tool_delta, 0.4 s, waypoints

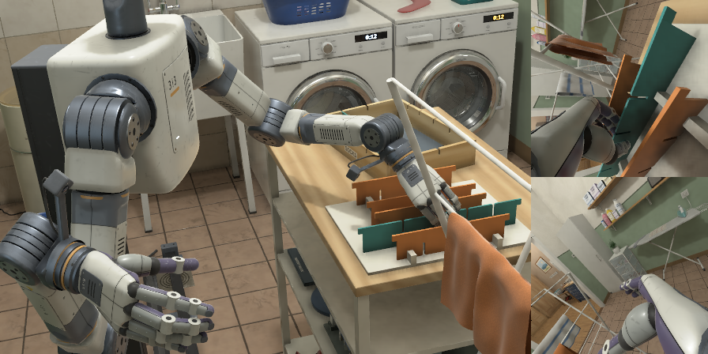R -123 502 735, 94 27 20, 22 -4 -97, 96, tips 15 -12 123, 21 106 124, 4 106 125, -13 107 122, -28 104 102. L 309 798 1366, 56 82 10, -12 -4 99, 12, tips 15 -33 124, 21 -61 125, 4 -60 125, -12 -61 122, -28 -63 109. Base. Camera 851, -3 44 90, 100 8 0

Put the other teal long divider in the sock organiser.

R500500500 L505499506500500500488t500494500i500508500m500508500r500509500l500509500 B500500500
